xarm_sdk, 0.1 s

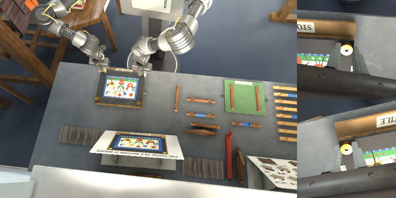R 428 -249 54, 0 0 -100, -12 99 0, 24. L 405 3 54, 0 0 -100, 8 100 0, 24. Base. Camera 976 147 1179, -35 -6 -94, -20 98 1
right.set_servo_cartesian([428.0, -249.4, 54.5, -179.9, -0.1, -172.9])
right.set_gripper_position(184)
left.set_servo_cartesian([405.0, 3.4, 54.0, -180.0, -0.1, 175.6])
left.set_gripper_position(186)
base.move(0.0, 0.0, 0.0)

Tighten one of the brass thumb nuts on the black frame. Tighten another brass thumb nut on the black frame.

right.set_servo_cartesian([427.8, -248.6, 56.3, -179.9, -0.1, -160.4])
right.set_gripper_position(300)
left.set_servo_cartesian([404.8, 4.1, 55.8, -180.0, -0.1, 187.6])
left.set_gripper_position(294)
